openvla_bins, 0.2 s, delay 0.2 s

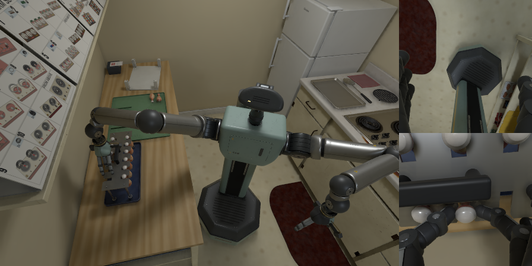R -486 148 1124, -2 69 73, 16 72 -68, 22, tips 0 -21 144, 23 78 145, 0 19 145, -23 78 145. L 513 416 951, -1 67 74, -97 18 -17, 126, tips 0 76 145, 23 -74 147, 0 -74 147, -23 -74 147. Base. Camera 1106, 1 -68 -74

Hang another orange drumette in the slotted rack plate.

128 128 128 128 128 128 65 128 126 129 128 128 128 128 127 128 128 128 128 128 128 128 128 128 128 255 128 128 128 128 128 128 128 128 128 128 128 128 128 128 128
